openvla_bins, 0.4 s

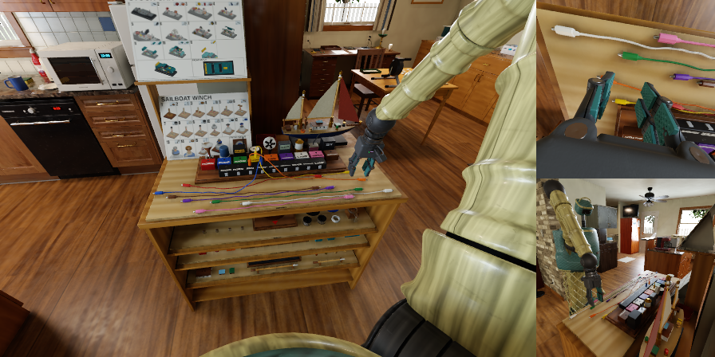R 363 -37 877, 1 65 76, -100 -1 2, 46. Base. Head -29 39. Camera 620, 0 -77 -64

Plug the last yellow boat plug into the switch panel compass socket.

142 137 133 128 100 106 105 128 128 128 128 128
